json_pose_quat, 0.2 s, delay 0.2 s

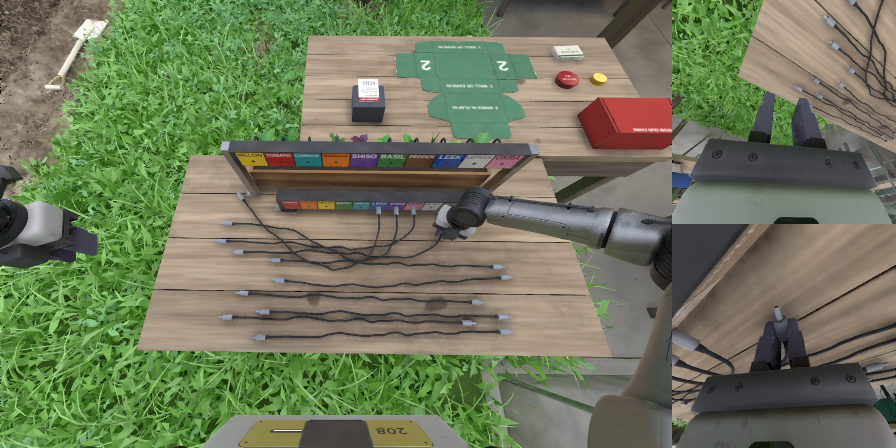R 462 -328 44, 0 0 -100, -44 -90 0, 12. L 330 450 333, 0 0 -100, 34 -94 0, 25. Base. Head 0 69. Camera 216 0 739, 36 0 -93, 0 -100 0
{"right": {"position": [0.462, -0.328, 0.044], "rotation": [0.001, -0.974, 0.225, -0.001], "gripper": 0.012}, "left": {"position": [0.330, 0.450, 0.333], "rotation": [0.001, 0.985, 0.173, -0.001], "gripper": 0.025}, "base": [0.000, 0.000, 0.000], "head": [0.001, 1.200]}

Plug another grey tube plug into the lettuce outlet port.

{"right": {"position": [0.467, -0.312, 0.049], "rotation": [0.001, -0.997, 0.075, -0.001], "gripper": 0.000}, "head": [-0.001, 1.199]}
